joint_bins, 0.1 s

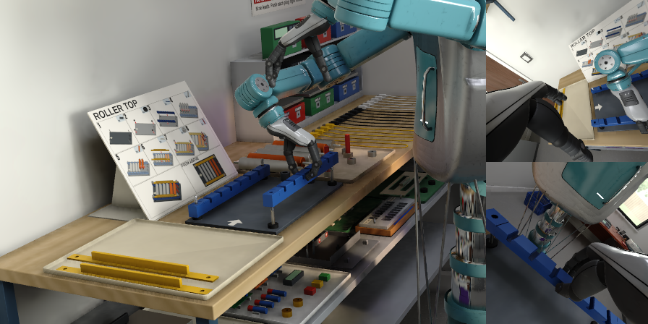R joints 65 11 -70 67 94 -97 -97, 413 -41 89, 0 -3 -100, -87 49 -1, 19, tips 16 34 124, 21 68 124, 5 69 124. L joints 110 33 -85 128 71 -95 93, 412 89 336, 0 0 -100, -100 0 0, 96, tips 15 12 123, 21 -106 124, 4 -106 125. Torso joints 362. Base. Camera 516 1801 623, 2 -97 -26, -100 0 -8

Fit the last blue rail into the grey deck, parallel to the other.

128 128 128 127 128 128 127 11 128 128 128 128 128 128 128 128 128 128 128 128 128 128 128 128 255 128 128 128 128 128 128 128 128 128 128 128 128 128
